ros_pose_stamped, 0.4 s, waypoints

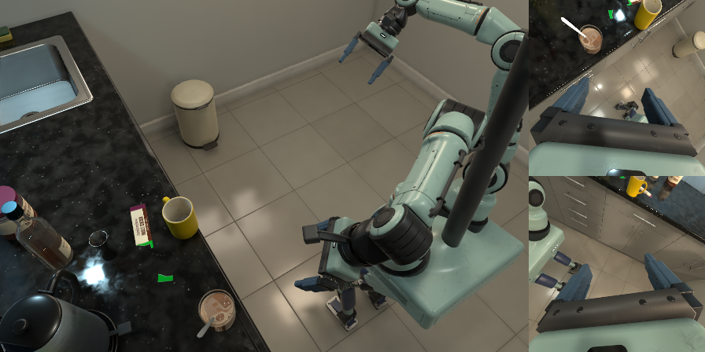R 336 -4 241, -11 75 -65, 80 45 39, 94. L -73 463 256, 45 27 -85, 67 -73 12, 94. Camera -287 695 910, 52 -32 -79, -53 -85 0
right_pose: {position: {x: 0.3362, y: -0.0042, z: 0.2406}, orientation: {x: -0.392, y: -0.821, z: -0.345, w: 0.231}}
right_gripper: {position: 0.0940}
left_pose: {position: {x: -0.0735, y: 0.4632, z: 0.2562}, orientation: {x: -0.891, y: -0.365, z: -0.268, w: 0.042}}
left_gripper: {position: 0.0940}

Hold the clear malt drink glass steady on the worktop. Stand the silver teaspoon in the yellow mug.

right_pose: {position: {x: 0.3442, y: 0.1291, z: 0.1881}, orientation: {x: -0.358, y: -0.826, z: -0.364, w: 0.238}}
left_pose: {position: {x: -0.0801, y: 0.5036, z: 0.2352}, orientation: {x: -0.854, y: -0.416, z: -0.311, w: 0.017}}
